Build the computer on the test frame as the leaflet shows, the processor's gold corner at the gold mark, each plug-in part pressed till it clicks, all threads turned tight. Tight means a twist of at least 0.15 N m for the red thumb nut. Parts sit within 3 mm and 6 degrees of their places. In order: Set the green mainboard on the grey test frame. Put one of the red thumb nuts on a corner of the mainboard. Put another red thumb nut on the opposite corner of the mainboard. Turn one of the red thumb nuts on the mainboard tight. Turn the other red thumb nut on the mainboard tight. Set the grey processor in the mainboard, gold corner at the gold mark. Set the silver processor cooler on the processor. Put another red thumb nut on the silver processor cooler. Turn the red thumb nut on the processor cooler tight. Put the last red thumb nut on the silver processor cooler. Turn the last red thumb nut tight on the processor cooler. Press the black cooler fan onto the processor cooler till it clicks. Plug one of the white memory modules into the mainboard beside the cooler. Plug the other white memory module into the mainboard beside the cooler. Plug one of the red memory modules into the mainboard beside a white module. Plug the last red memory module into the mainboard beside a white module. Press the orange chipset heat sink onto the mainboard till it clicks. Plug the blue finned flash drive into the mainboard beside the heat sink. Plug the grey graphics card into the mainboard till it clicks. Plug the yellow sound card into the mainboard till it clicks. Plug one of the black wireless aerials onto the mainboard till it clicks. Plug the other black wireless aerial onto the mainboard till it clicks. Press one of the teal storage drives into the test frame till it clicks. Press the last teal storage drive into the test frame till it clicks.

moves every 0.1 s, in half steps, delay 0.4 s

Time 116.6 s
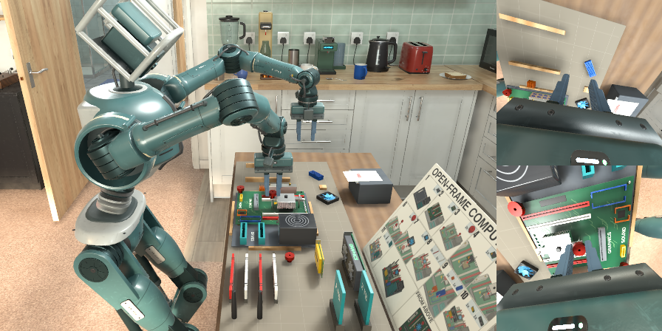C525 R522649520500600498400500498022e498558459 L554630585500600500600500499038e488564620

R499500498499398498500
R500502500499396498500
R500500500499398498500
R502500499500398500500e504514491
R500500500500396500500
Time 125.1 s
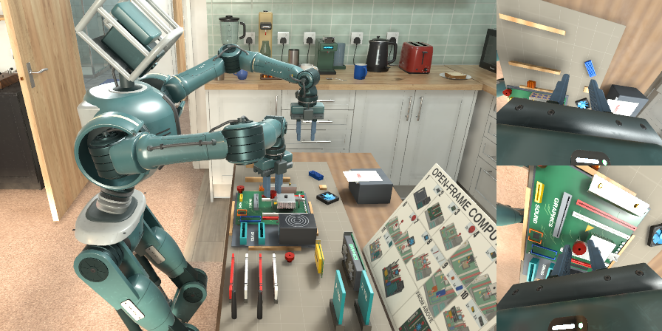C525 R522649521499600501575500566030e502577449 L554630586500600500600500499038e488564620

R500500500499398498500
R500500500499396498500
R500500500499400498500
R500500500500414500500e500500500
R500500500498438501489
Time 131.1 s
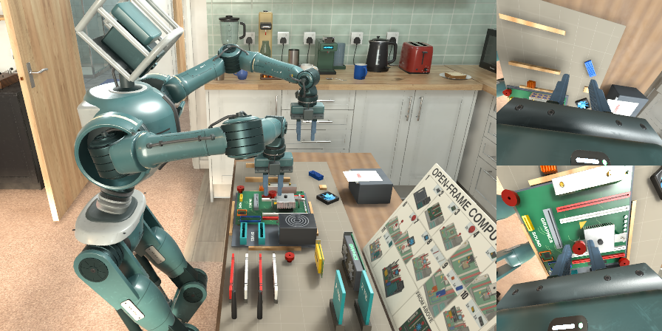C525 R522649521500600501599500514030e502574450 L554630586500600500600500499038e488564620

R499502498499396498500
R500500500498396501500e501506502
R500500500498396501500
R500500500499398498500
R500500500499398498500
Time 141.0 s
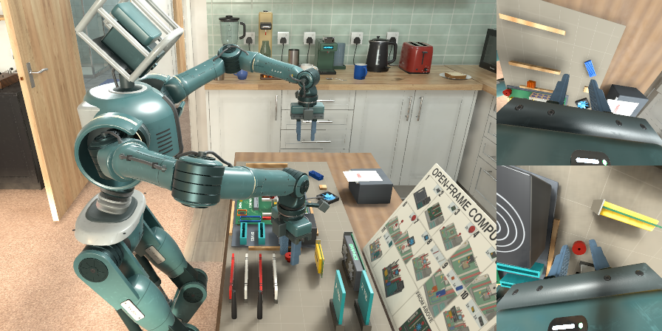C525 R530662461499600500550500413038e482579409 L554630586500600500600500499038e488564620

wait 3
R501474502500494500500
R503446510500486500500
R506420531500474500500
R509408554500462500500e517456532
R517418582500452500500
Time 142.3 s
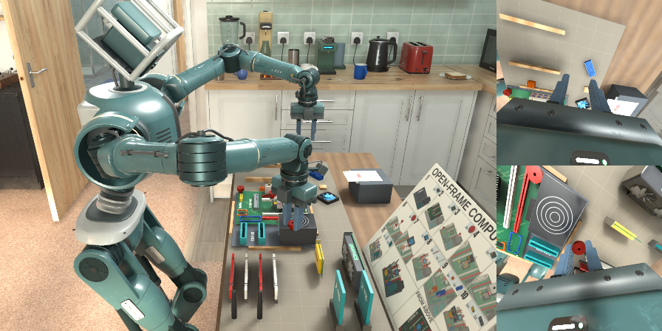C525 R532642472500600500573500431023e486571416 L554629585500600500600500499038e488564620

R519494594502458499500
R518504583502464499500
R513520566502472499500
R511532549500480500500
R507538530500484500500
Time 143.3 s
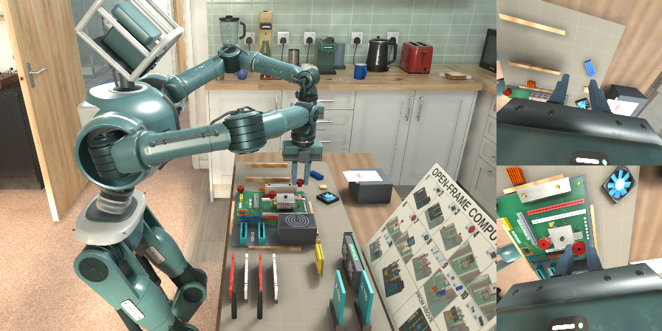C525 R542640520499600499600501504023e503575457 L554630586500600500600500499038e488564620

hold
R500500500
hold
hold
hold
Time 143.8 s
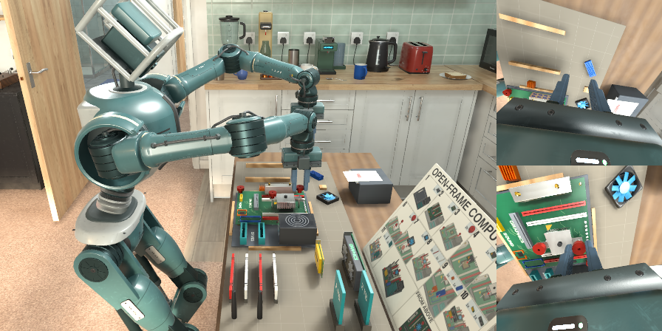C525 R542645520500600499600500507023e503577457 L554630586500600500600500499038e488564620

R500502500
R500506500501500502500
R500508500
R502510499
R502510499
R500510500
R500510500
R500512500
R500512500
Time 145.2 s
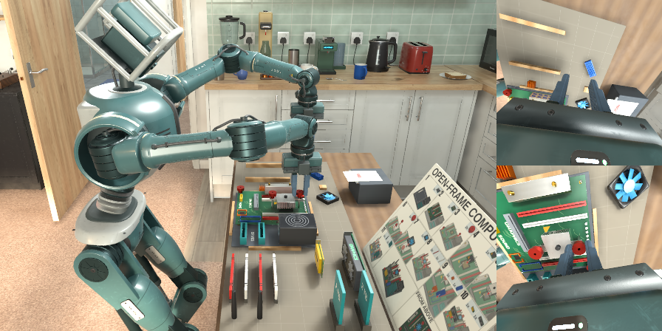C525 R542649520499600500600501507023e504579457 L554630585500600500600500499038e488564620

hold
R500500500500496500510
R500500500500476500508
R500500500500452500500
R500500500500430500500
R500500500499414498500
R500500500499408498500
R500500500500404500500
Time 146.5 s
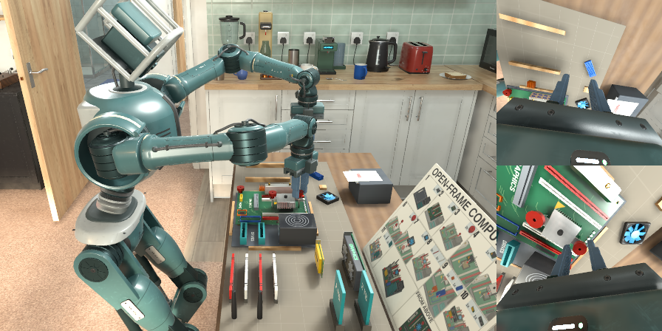C525 R542649520500600499559501581031e504582457 L554630586500600500600500499038e488564620

R500500500500408500500
R500500500500422500500
R500500500499444498489
R500500500500492500500
R500500500500542500500
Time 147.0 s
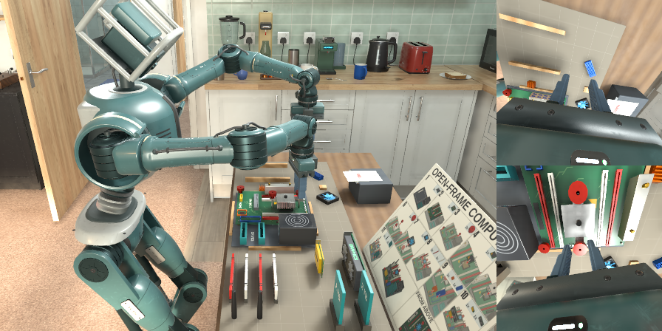C525 R542649520500600499472501596031e504583457 L554630586500600500600500499038e488564620

R502500499500576500500
R502500499500596500500
R504500498500604500494
R503500496500604500500
R503500496500606500500
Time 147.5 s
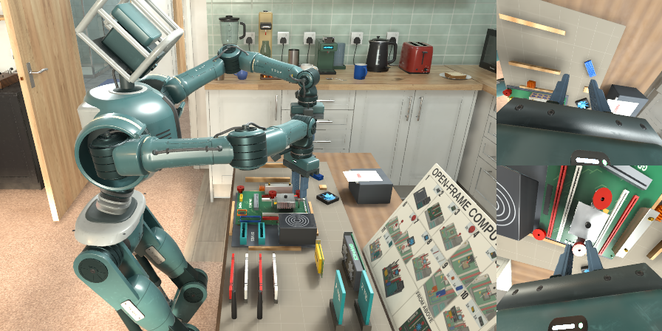C525 R542649520500600499455501589024e504583456 L554630586500600500600500499038e488565620

R503500496502606499500
R503500496502604499500e500488500
R503500496501604502500
R503500496500604500500
R503500496500606500500
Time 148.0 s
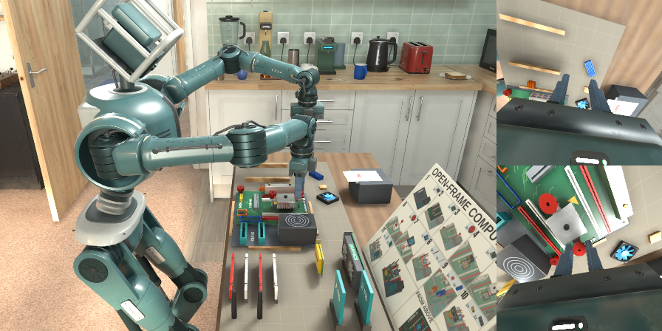C525 R542649521499600499540501592024e504582457 L554630586500600500600500499038e488565620

R500500496500606500500
R500498496500604500500
R500498496501604502500e498484501
R500498496501606502500
R500498496499604503500
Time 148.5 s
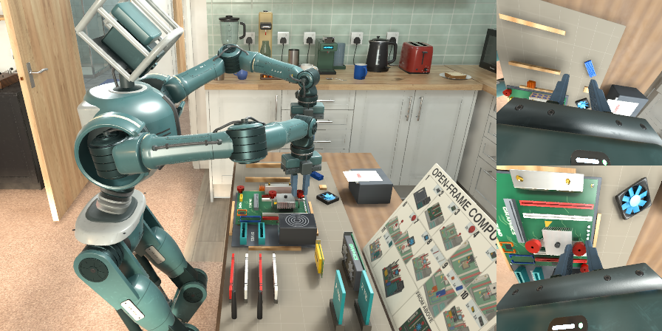C525 R542649521499600500598501517024e504580457 L554630586500600500600500499038e488564620

R501498497499606503500
R499498498501604502500
R499498498501604502500
R499498498501604502500
R499498498501604502500e497482506
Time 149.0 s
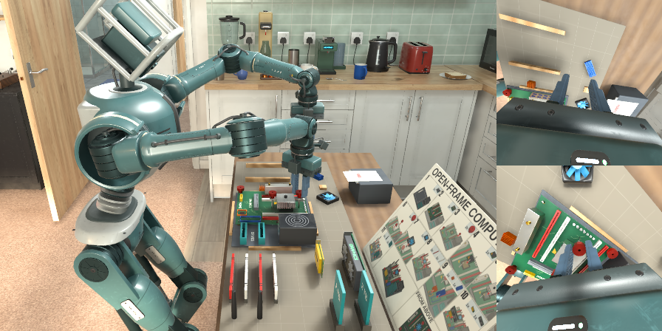C525 R542649521500600501561501421024e503576458 L554630586500600500600500499038e488564620

R499498498501602502500
R500498500502604499500
R500498500502604499500
R500498500503602501500
R500498500503602501500
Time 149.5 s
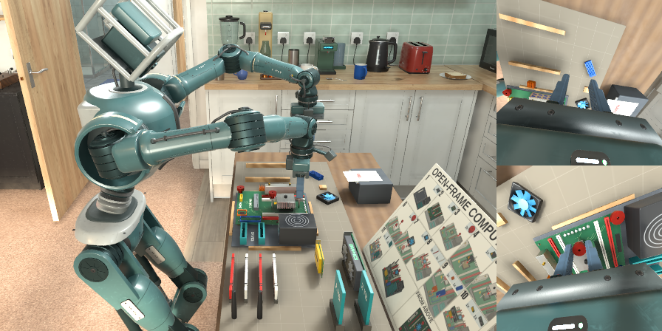C525 R542649520500600501477501403024e503574459 L554630586500600500600500499038e488564620

R500498500500600500500
R500498500500586500500e493480513
R500498500502566499500
R503498501500536500500
R503498501500512500500
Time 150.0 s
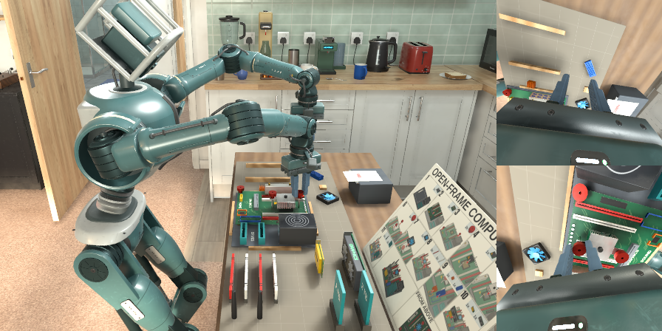C525 R542649520501600500406501466024e502570461 L554630586500600500600500499038e488564620

hold
hold
R503498501502474499510
R503498501502444499507
R500498500499420498500
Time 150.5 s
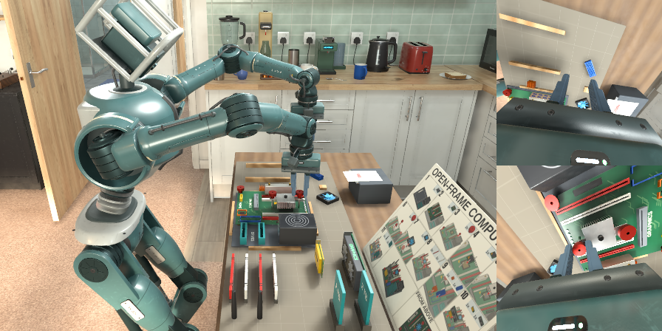C525 R542649520501600499401501516024e501567463 L554630585500600500600500499038e488564620

R497500499499406498500
R499502498499400498500
R500502500500398500500
R500500500498398501500
R500500500497398499500
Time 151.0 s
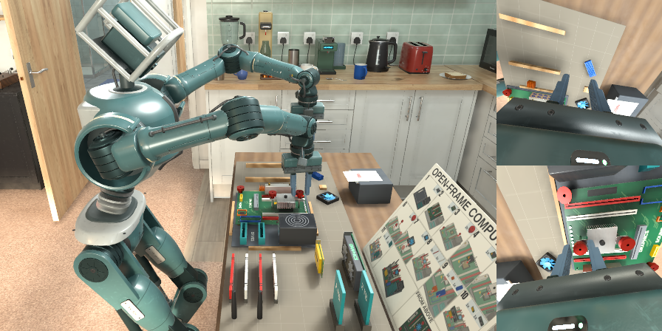C525 R543649520501600500402501479031e501568462 L554630586500600500600500499038e488564620

R500500500499396498500
R500500500500398500500
R500500500500398500500e502506499
R500502500499396498500
R500500500499398498500
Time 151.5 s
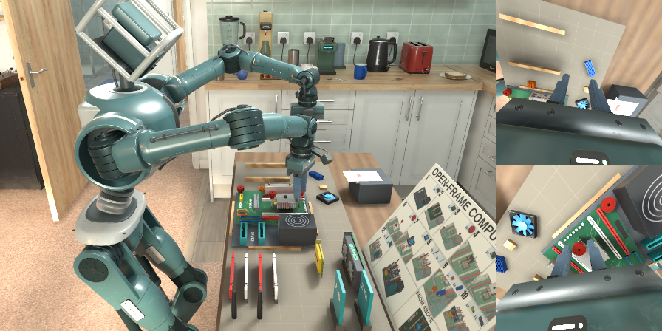C525 R542649520500600500462500408031e503573459 L554630586500600500600500499038e488564620

R500500500500400500500
R500500500500400500500
R499502498499398498500
R500500500499396498500
R500500500500398500500
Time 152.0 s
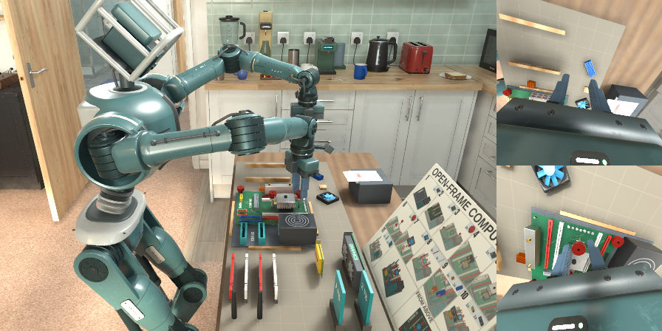C525 R542649520500600500556501417031e503576458 L554630586500600500600500499038e488564620

R500500500500400500500
R500500500499398498500
R500500500499398498500
R500500500498398501500
R500500500498398501500e499498503
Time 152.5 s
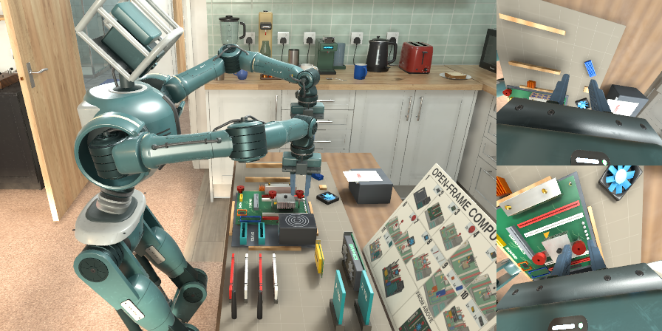C525 R542649520499600500600501499031e504580457 L554630586500600500600500499038e488564620

R500500500499398498500
R500500500499398498500
R500500500500398500500
R500500500500398500500
R500500500500402500500
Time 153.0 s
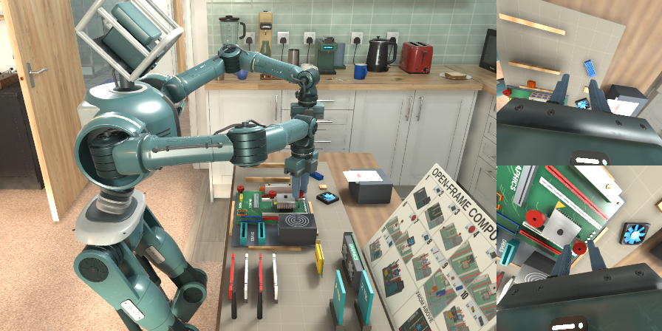C525 R542649520499600499557501582031e504581457 L554630586500600500600500499038e488564620

R500500500499416498500
R500500500499440498489
R500500500498488501500
R500500500500540500500
R501500497500576500500
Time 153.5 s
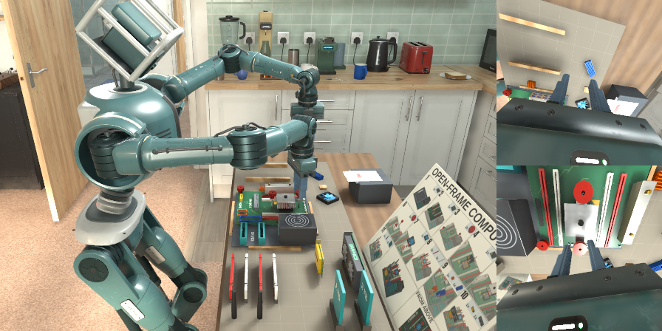C525 R542649520500600500465500594031e504583456 L554630586500600500600500499038e488564620

R501500497501598502500
R501500497500604500494
R503500496500606500500e499488503
R503500496500604500500
R503500496500604500500
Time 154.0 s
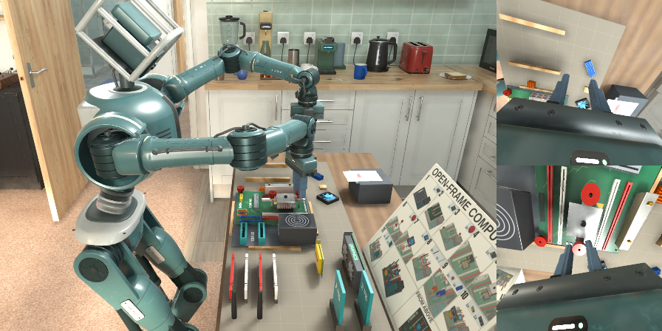C525 R542649520500600499469501595024e504583456 L554630586500600500600500499038e488564620

R503500496500606500500
R503500496500606500500
R501500497500606500500
R501500497501604502500e498486501
R501500497501604502500
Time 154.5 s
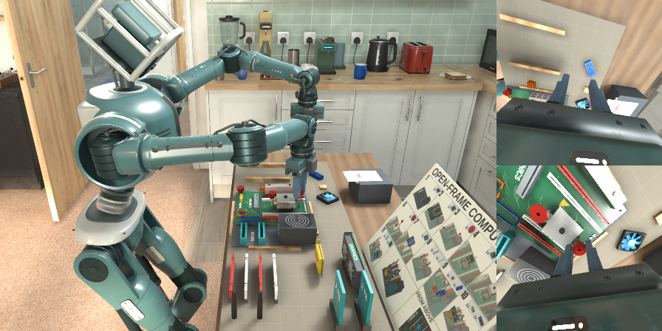C525 R542649521499600499562501579024e504582457 L554630586500600500600500499038e488564620

R500500496500606500500
R500500496500604500500
R501500497501604502500
R501500497501604502500
R501500497499606503500
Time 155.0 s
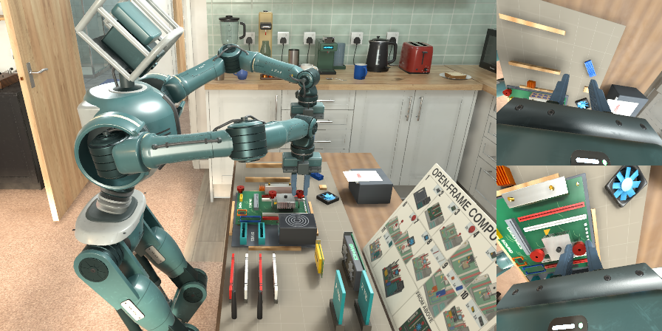C525 R542649521499600501600501491024e504579457 L554630586500600500600500499038e488564620

R499500498501606502500
R499500498501604502500e496484502
R499500498501602502500
R499498498501602502500
R499498498501604502500
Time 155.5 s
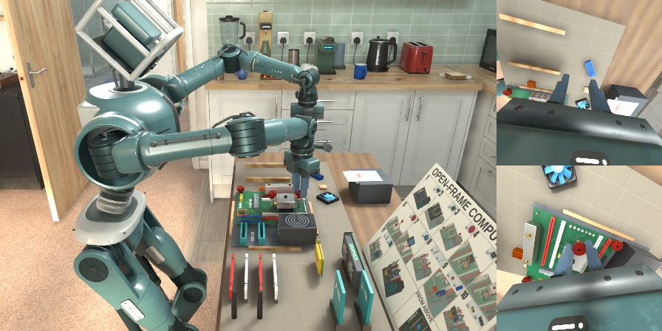C525 R542649521500600501548501412024e503577458 L554630586500600500600500499038e488564620

R500498500501604502500
R500498500500602500500
R500498500502604499500e496480509
R500498500503604501500
R500498500503600501500
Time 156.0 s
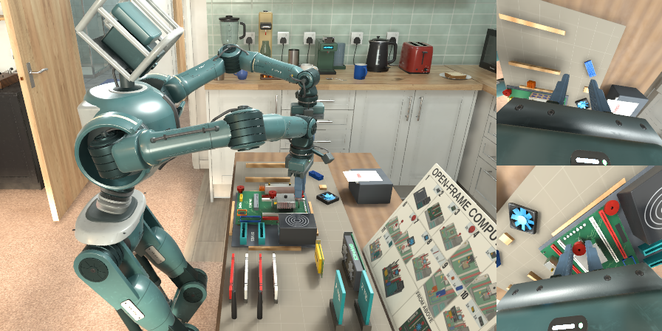C525 R542649520500600501452501412024e503573459 L554630586500600500600500499038e488564620

R502498499500588500500
R502498499500566500500
R502498499500536500500
R502498499500512500500
hold
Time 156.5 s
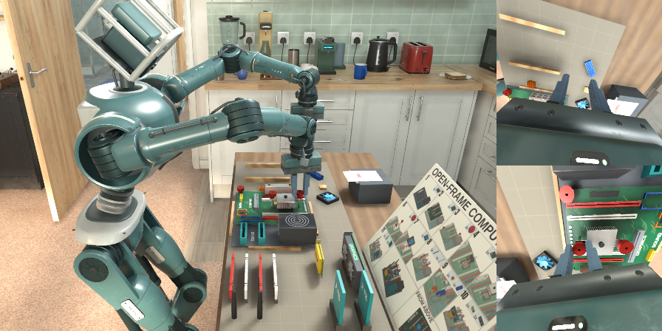C525 R542649520501600500400501490024e502569461 L554630586500600500600500499038e488564620

hold
R503498501500472500510
R503498501500444500507
R500500500500420500500
R497502499499404498500
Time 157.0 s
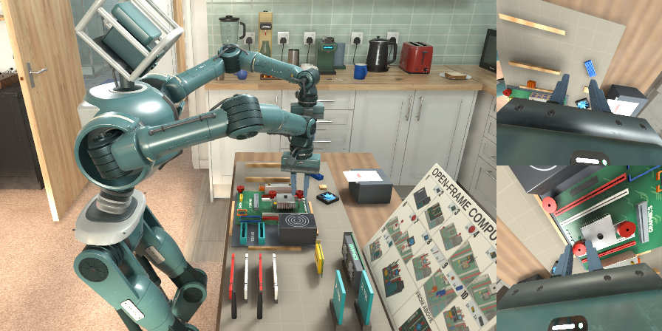C525 R542649520501600500402501522024e501567462 L554630586500600500600500499038e488564620

R498500501499398498500e502510492
R500500500499396498500
R500502500499396498500
R499502498498396501500
R500500500498398501500
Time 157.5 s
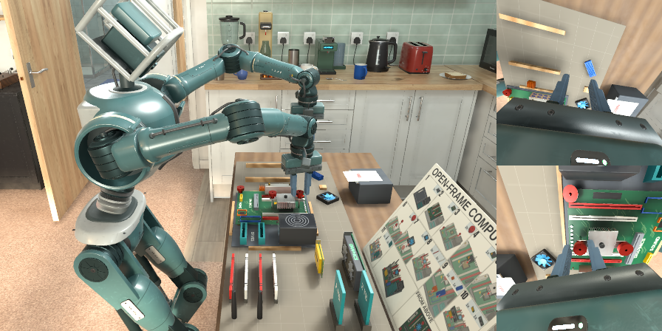C525 R543649520501600500406501466031e502570460 L554630585500600500600500499038e488564620

R500500500499396498500
R500500500499398498500
R498500501500396500500
R500500500500398500500
R501500497499398498500e501506497
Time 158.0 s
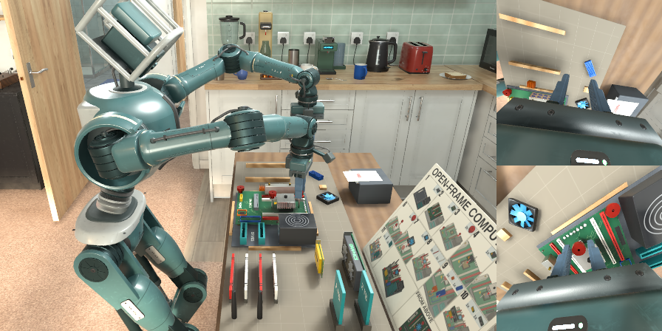C525 R542649520500600501477501403031e503574459 L554630586500600500600500499038e488564620

R500500500500398500500
R500500500500396500500
R500502500499396498500
R500500500499396498500
R498500501500398500500
